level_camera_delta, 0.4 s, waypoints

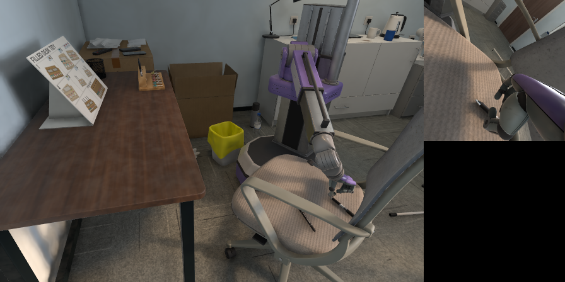R 539 721 766, 7 99 -15, 90 0 44, 6, tips 18 30 104, 18 65 105, 6 36 87, -9 31 79, -18 32 70. Base. Camera 1229, 1 52 85, 100 -3 0

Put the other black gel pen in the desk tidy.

R502540500500499500501t500500500i499501500m500501500r500500499l500500501 B500500500
